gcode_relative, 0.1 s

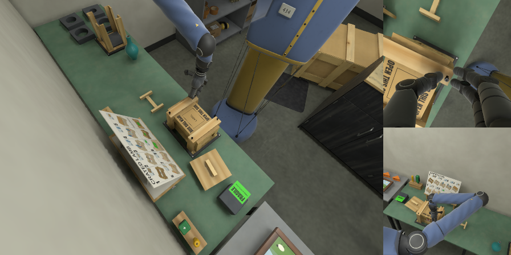R 535 -315 208, 6 -8 -100, -100 -1 -6, 19, tips 0 -20 176, 15 23 178, -15 19 178. Base. Camera 1121 -84 1059, -40 -15 -90, -47 88 6

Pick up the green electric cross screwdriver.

G91 G1 X0.4 Y0.1 Z5.3 A0.0 B0.0 C0.0 S21.9
M100 (thumb) 0.0 -4.5 0.5
M100 (index) 0.0 3.0 0.0
M100 (middle) 0.0 5.1 0.0
